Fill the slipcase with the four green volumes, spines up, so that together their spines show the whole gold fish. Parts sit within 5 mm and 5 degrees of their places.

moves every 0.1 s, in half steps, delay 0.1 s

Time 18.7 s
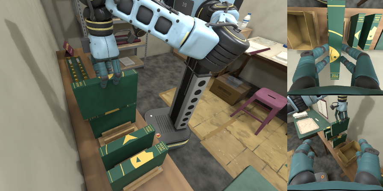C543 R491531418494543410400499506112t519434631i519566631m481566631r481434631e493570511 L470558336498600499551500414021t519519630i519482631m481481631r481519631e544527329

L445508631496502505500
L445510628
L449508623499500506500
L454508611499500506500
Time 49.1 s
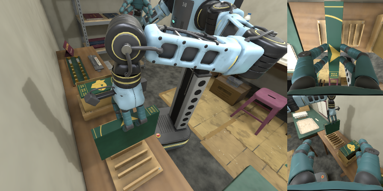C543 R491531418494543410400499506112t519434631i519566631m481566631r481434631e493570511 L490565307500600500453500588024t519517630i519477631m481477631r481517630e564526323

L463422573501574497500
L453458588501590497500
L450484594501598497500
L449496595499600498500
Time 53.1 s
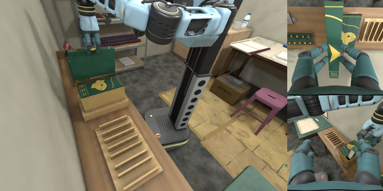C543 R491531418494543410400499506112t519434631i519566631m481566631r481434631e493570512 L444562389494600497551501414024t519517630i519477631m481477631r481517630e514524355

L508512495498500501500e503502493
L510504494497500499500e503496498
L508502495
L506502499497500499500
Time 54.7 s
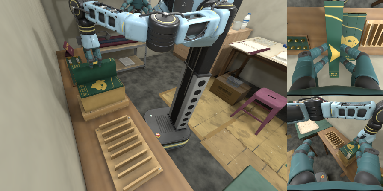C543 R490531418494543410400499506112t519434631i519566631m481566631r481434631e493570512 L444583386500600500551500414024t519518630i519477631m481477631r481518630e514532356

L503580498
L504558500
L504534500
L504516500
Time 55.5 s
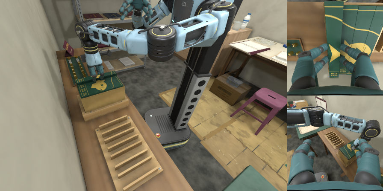C543 R491531418494543410400499506112t519434631i519566631m481566631r481434631e493570512 L444596386499600500551500414025t519518630i519477631m481477631r481518630e515538356

L503498501t500485494i500527488m500527489r500476489
Lt500495498i500510497m500509497r500491497
Lt500501500i500499500m500499500r500501500
Lt500503500i500497500m500497500r500503500
L503498498t500505500i500496500m500496500r500505500
L503496498t500513501i500490500m500490500r500515501
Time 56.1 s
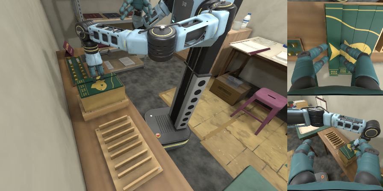C543 R491531418494543410400499506112t519434631i519566631m481566631r481434631e493570512 L444596386499600500551500414033t519522630i519473631m481473631r481521630e515538357

L503480501t500511501i500494500m500494500r500512501
L503458501e498478497
L503430501t500503500e495466496
L504412502r500502500e493456497
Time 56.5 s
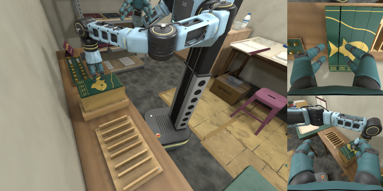C543 R491531418494543410400499506112t519434631i519566631m481566631r481434631e493570511 L444589386499600500551501414048t519532631i519468631m481468631r481532631e515535356

L504400502
L503400501
L503412501
L501430502
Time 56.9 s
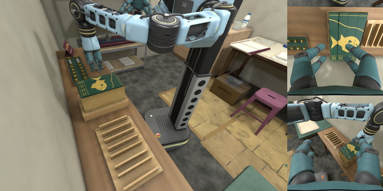C543 R491531418494543410400499506112t519434631i519566631m481566631r481434631e493570511 L444574386499600500551501414048t519532631i519468631m481468631r481532631e514528355

L503456501
L503476501
hold
hold
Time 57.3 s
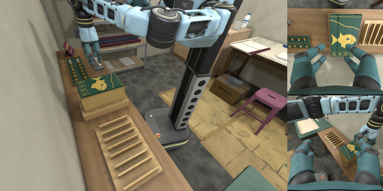C543 R491531418494543410400499506112t519434631i519566631m481566631r481434631e493570511 L444569386499600500551500414048t519532631i519468631m481468631r481532631e514526356

hold
hold
hold
hold
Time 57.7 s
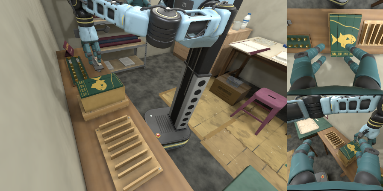C543 R491531418494543410400499506112t519434631i519566631m481566631r481434631e493570511 L444569386499600500551500414048t519532631i519468631m481468631r481532631e514526356

hold
hold
hold
hold
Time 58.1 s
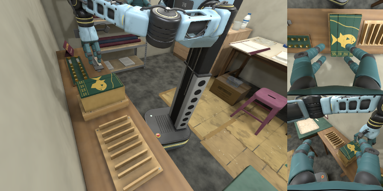C543 R491531418494543410400499506112t519434631i519566631m481566631r481434631e493570511 L444569386499600500551500414048t519532631i519468631m481468631r481532631e514526356

done
